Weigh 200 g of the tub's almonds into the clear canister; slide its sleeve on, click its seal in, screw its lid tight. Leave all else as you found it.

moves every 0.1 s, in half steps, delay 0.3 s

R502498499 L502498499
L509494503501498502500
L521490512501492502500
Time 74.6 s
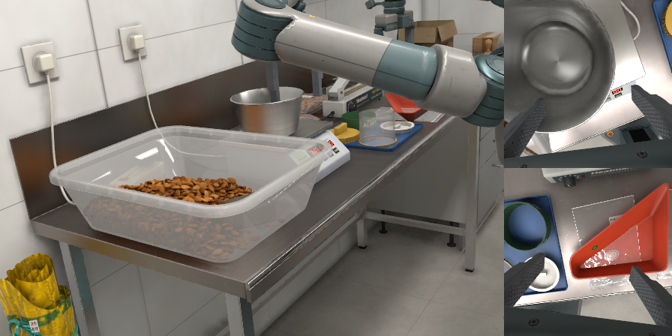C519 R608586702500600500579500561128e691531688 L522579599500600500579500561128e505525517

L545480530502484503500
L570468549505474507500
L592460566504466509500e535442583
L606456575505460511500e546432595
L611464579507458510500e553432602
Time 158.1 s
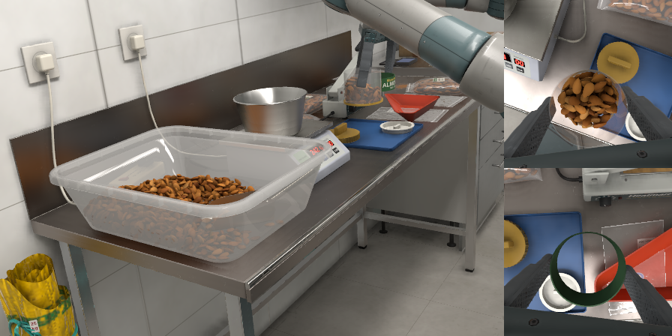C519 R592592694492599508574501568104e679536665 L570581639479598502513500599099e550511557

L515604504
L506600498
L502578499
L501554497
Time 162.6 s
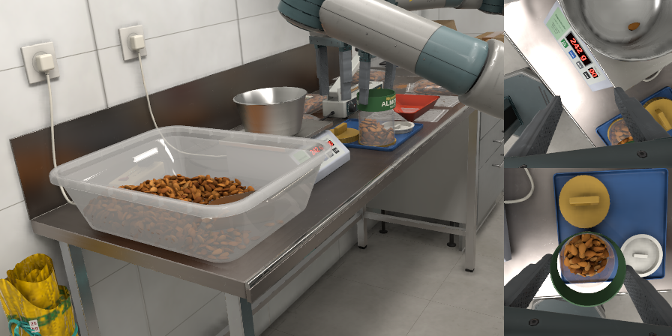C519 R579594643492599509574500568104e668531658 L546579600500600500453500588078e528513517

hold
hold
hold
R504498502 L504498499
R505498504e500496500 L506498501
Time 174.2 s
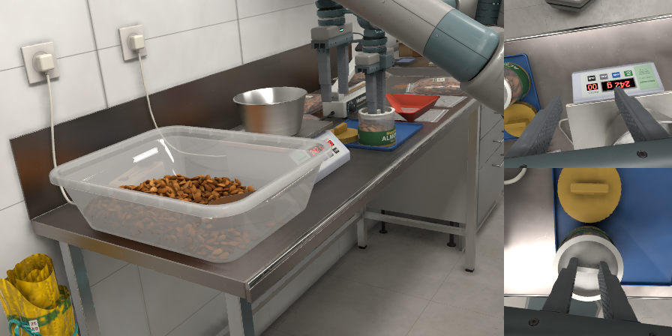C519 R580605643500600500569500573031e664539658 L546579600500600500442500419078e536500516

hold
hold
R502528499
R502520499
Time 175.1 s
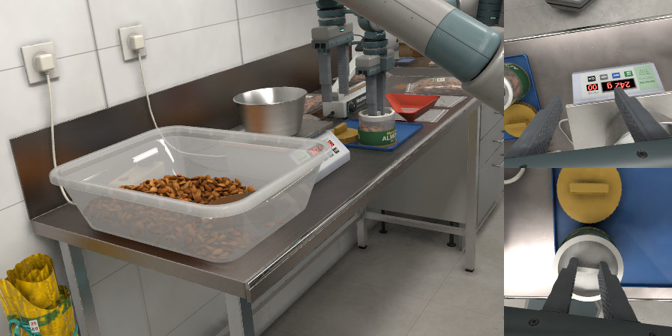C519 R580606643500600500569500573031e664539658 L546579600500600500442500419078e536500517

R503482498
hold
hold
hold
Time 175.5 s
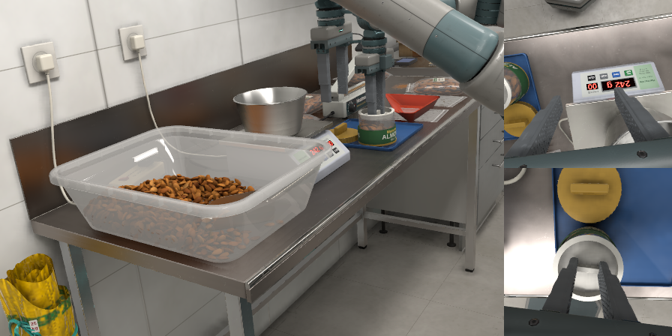C519 R580604643500600500569500573031e664538658 L546579601500600500442500419078e536500516

R502502499
R502506499
R503512498
R503512498
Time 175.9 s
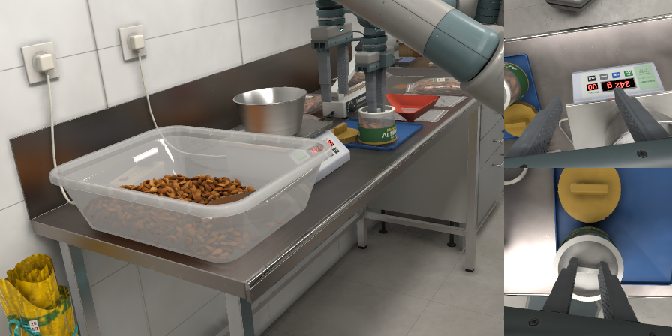C519 R580604643500600500569500573031e664538658 L546579600500600500442500419078e536500516

R504508499
R503502501500500500514
R503500501
hold
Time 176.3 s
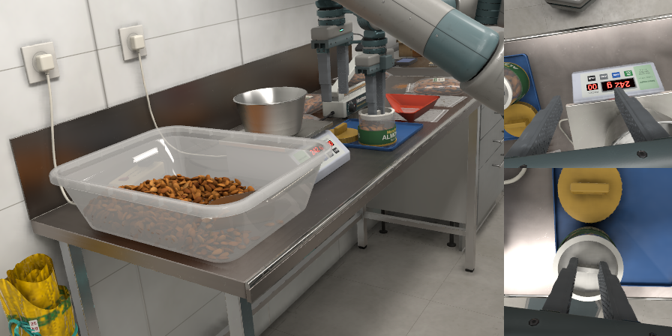C519 R580605643500600500569500573031e664539658 L546579600500600500442500419078e536500516

hold
R502496499
R502482499496504501500
R502464496491508504500 L503498501
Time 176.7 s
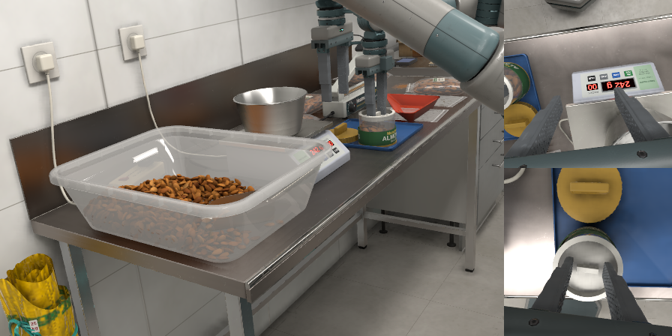C519 R580606643500600500569500573045e664539658 L546579600500600500442500419078e536500516

R509442496482516505500 L507502510
R518434495476524507540 L511506524
R533444499470530509540 L519516548
R546464503465532509540 L524526573
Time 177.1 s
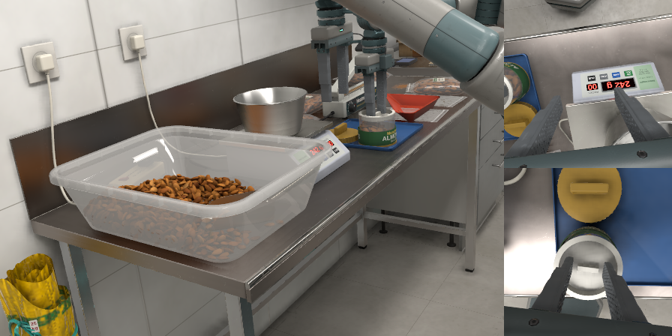C519 R580605643500600499569501572045e664538658 L546579600500600500442500419078e536500516

R555480506464532511540 L529534594
R561486507462534509526 L533538608
R561488507462534509500e598532539 L536540611
R561488504462534509500e598538537 L537540613
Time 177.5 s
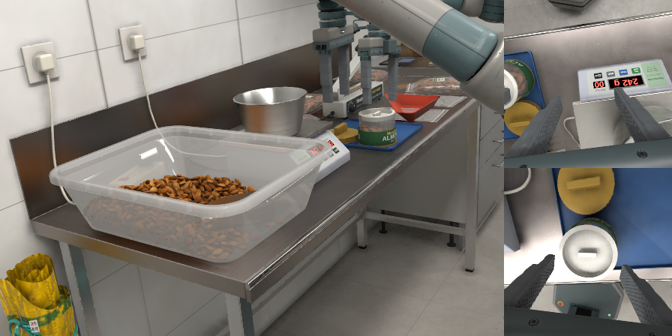C519 R583595642494599484579514560102e672538662 L548581606500600500442500419078e538501523

R558486503462534509500e602536532 L536540611
R558486503462534509500 L534540613
R558486506462534509500 L534540613
R558486506464532511500 L533540611
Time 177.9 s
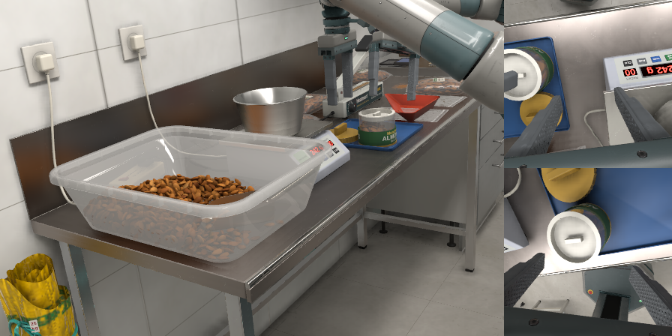C519 R592594644484593467587529540128e687543669 L553588624500600499442499419078e543505540

R556486507464532511500 L531538600
R556486507464532511500 L528532586
R552486505467530508500 L520524564
R545486505469528507500 L514516544
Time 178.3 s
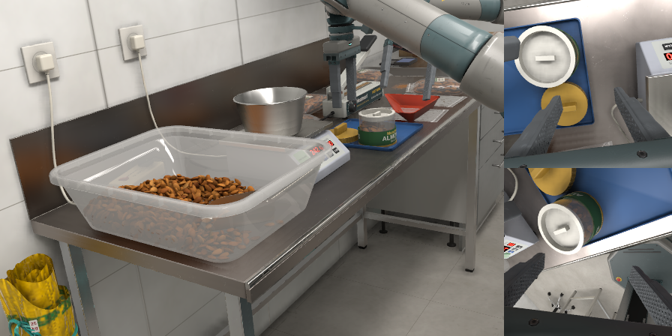C519 R601592645472584453590540516128e704549673 L558594642500600499442499419078e550513558

R534490503476520504500
R523492501483514504500
L500500500
hold
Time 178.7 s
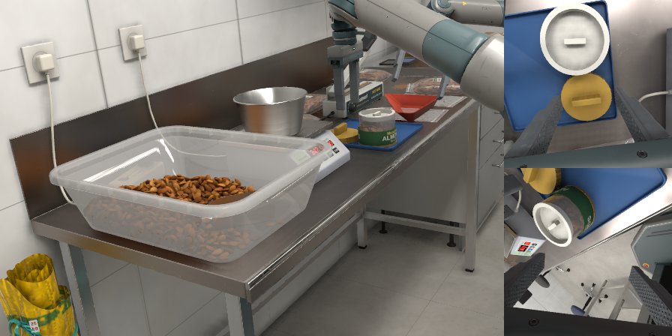C519 R609590646460573445589545495128e721556674 L562599654500600499442499419078e558520569

hold
R501498497
hold
hold
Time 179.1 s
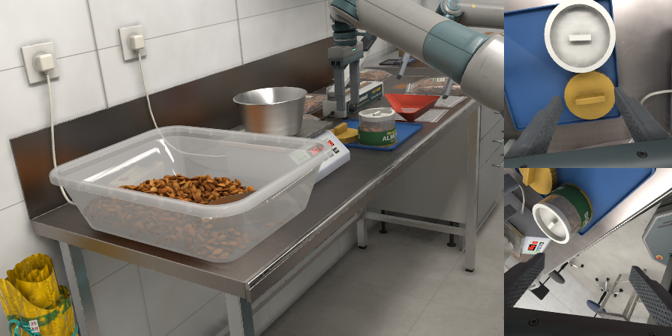C519 R613589647454567442587546484128e727558673 L562600656500600500442500419078e558521571

hold
hold
R497498495 L497496495
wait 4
L494508502
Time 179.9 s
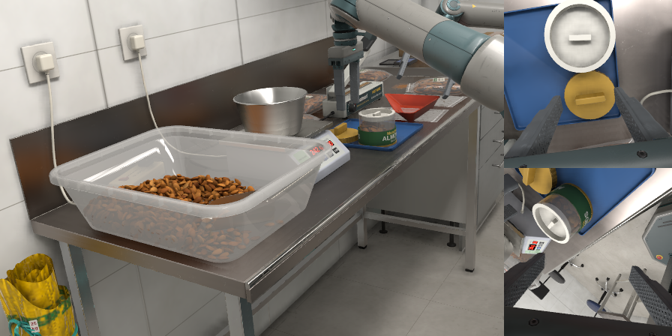C519 R613589647454567442587546484128e727558673 L562600656499600500442500419078e558521571

L484520509
L474542515
L468560520
L474576515
L482582510500500500500
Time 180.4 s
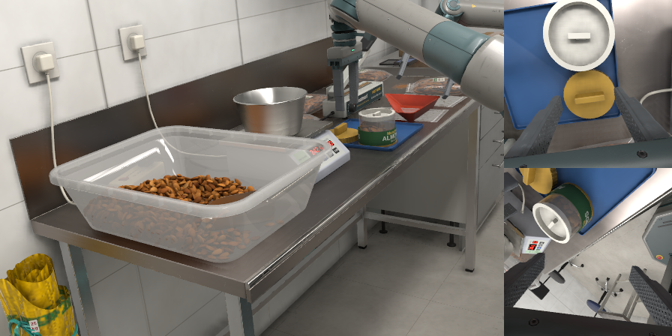C519 R613589647454567442587546484128e727558673 L561601656500600500442500419078e558522571

L493572500
L496554498
L499530496
hold
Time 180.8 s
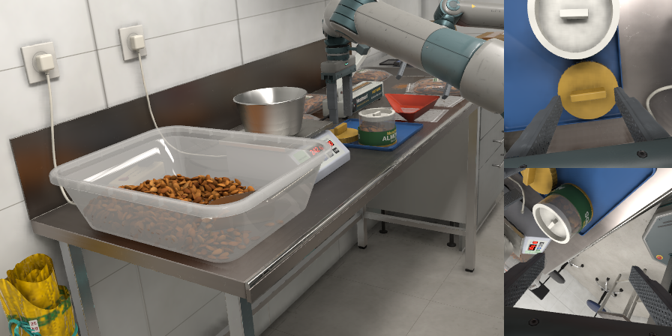C519 R612589647454567442587546484128e727558673 L557611659500600500442500419078e558530575

hold
hold
L501498497500500500460
L501498497500500500460
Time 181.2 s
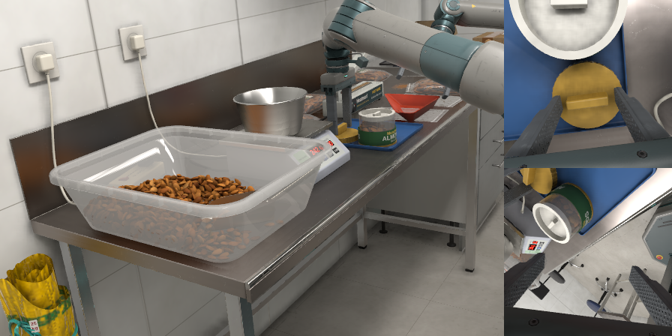C519 R613589647454567442587546484128e727558673 L556619659500600500442500419078e557534575

L501498497502500499460
L501498497502500499490
L501498497500500500490
L501498497500500500490
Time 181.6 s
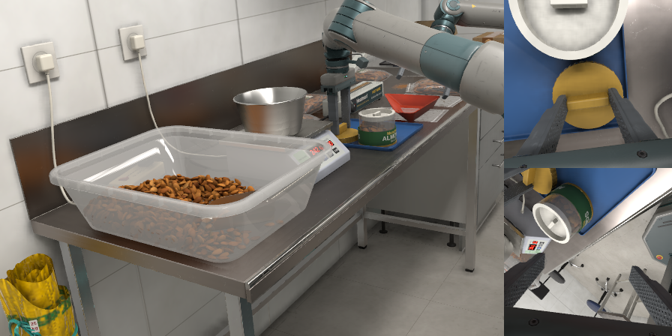C519 R613589647454567442587546484128e727558673 L556619659500600500442500419059e557534575

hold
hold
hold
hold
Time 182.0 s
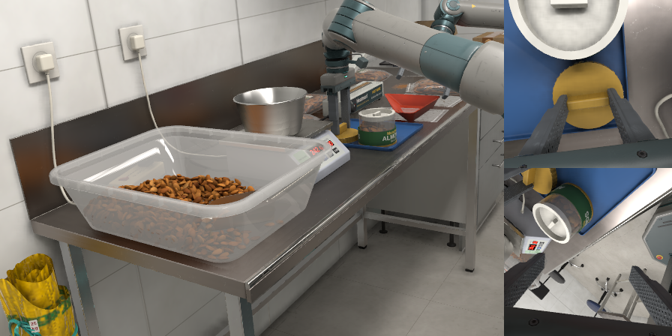C519 R612589647454567442587546484128e727558673 L556619659500600500442500419059e557534575

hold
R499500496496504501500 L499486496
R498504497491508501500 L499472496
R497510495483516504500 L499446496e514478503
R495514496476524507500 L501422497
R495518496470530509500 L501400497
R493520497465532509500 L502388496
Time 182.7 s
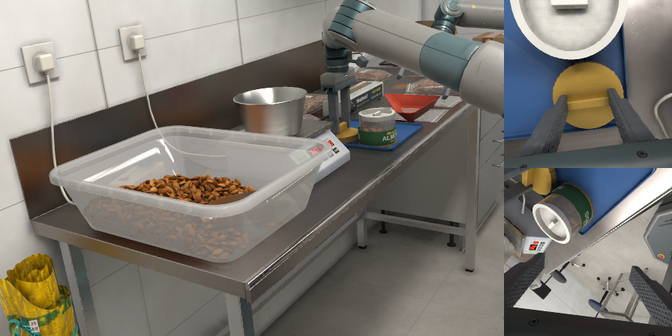C519 R612589646453566441587546482128e727559673 L556617659500600500442500419059e557533575

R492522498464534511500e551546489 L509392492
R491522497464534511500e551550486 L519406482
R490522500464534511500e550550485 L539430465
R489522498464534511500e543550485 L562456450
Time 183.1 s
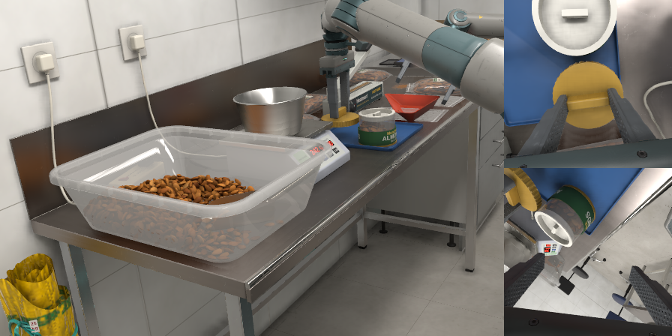C519 R612592646442555440581545463128e734565672 L557604660500600500442500419060e559526574

R486524497462534509500 L579476438
R482526498462534509500 L589490431
R474526498462534509500 L589498431
R469528497464534511500 L584504435
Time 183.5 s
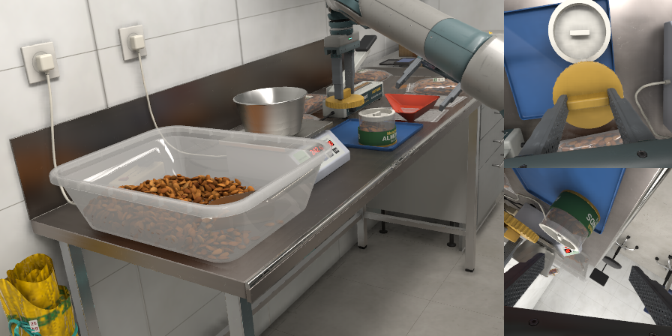C519 R610596646428539443570540440128e742573670 L561592656500600500442500419059e560517570

R463528496464534511500 L561514451
R459530497464534511500 L536520471
R459530497464534511500 L514518485
R457532498465534509500
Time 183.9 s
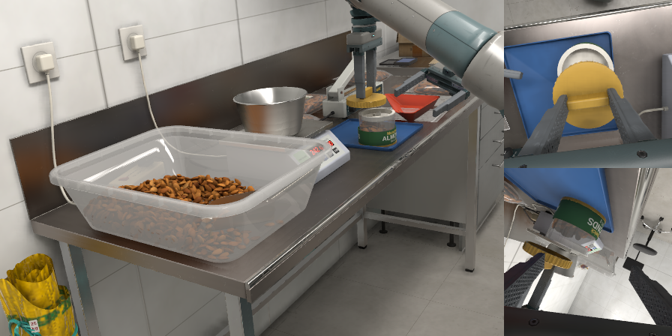C519 R606600646417524451555529421128e747581668 L575591646499600500442500419059e558509563

R462530497467532508500
R466526497470528509500
R475520495476522507500 L501498497
R482512498483516504500
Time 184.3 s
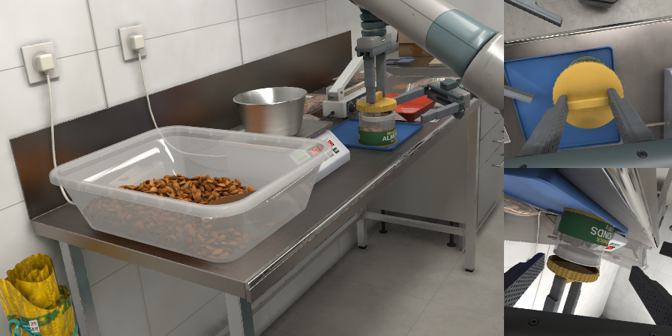C519 R600606646408510463538514408128e747592665 L580594642500600500442500419059e558508561

R490506500
hold
hold
hold
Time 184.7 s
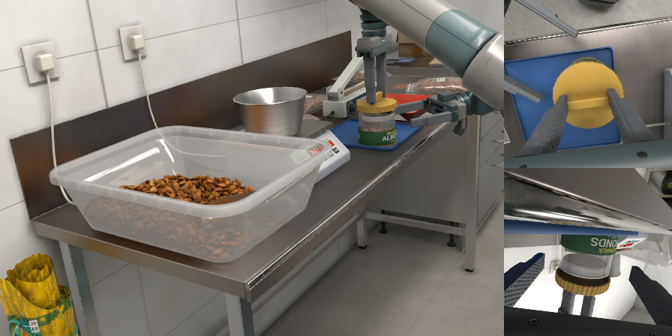C519 R595609646403502475525501403128e745602662 L580594642500600500442500419059e558508561

R491496494 L501504497
R483496493500500500490 L501510497
R465496488 L501516497
R450498484 L499520496e501508509
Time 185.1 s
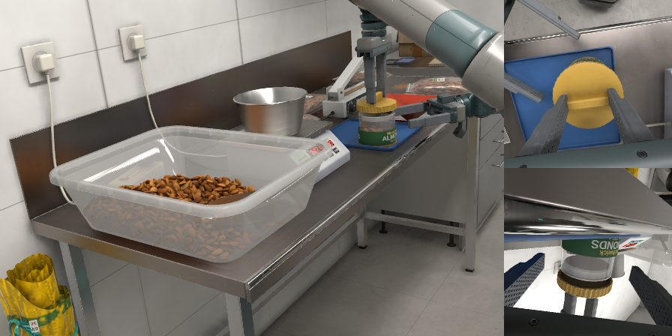C519 R595610646403502477523500403128e745603662 L580594642500600500442500419059e558508562

R438498480 L499524496
R430496480 L499524496
R432498479 L501520497
R436496481501502502500 L501514497
